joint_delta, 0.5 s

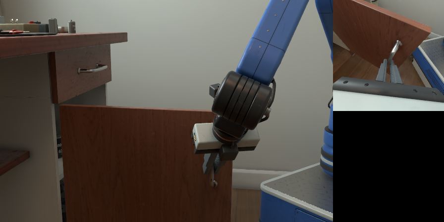R joints -105 45 88 148 -81 -34, 223 644 469, 62 -30 -72, -43 -90 0, 12. Camera -429 1228 794, 80 -56 -21, -57 -82 -1

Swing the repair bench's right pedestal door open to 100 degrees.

R506530420545477494488
